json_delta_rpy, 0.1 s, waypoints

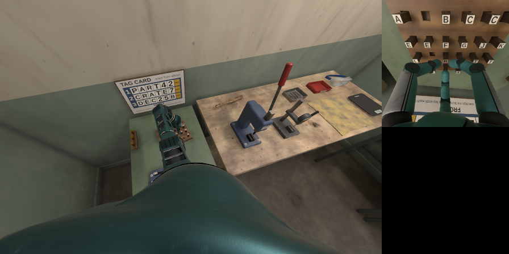R 573 188 70, 18 11 -98, -7 99 10, 20, tips 0 -18 152, 16 9 152, -16 9 152. Base. Camera 99 9 844, 53 7 -84, 12 -99 0

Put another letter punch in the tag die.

{"arm": {"position": {"x": 0.0, "y": 0.1, "z": -12.2}, "rotation": {"roll": -0.3, "pitch": 0.1, "yaw": 0.5}, "grip": 0.13, "thumb": {"thumb_x": 0.0, "thumb_y": -0.1, "thumb_z": 0.0}, "index": {"index_x": -1.4, "index_y": -0.9, "index_z": -0.1}, "middle": {"middle_x": 0.9, "middle_y": -0.1, "middle_z": 0.3}}}
